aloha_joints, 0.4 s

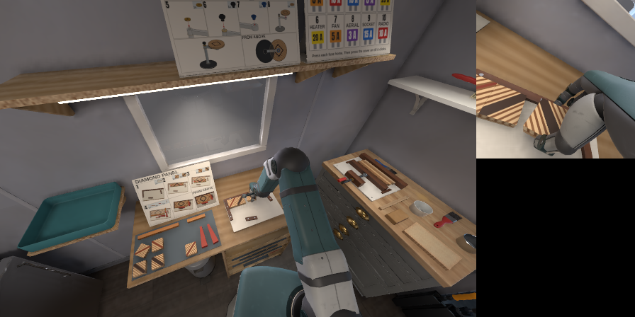R joints -22 58 105 -17 9, 565 224 80, -8 7 -99, 96 26 -6, 33, tips 15 13 124, 15 78 125, 6 44 63. Torso joints 838. Base. Camera 20 190 942, 69 15 -70, 21 -98 0
[-0.382, 1.009, 1.834, -0.296, 0.150, 0.35, 0.015, 0.013, 0.124, 0.015, 0.078, 0.125, 0.006, 0.044, 0.063, 0.838, 0.000, 0.000, 0.000]

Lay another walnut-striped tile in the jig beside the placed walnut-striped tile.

[-0.373, 1.022, 1.823, -0.303, 0.140, 0.19, 0.016, 0.025, 0.123, 0.016, 0.065, 0.123, 0.006, 0.044, 0.063, 0.838, 0.000, 0.000, 0.000]
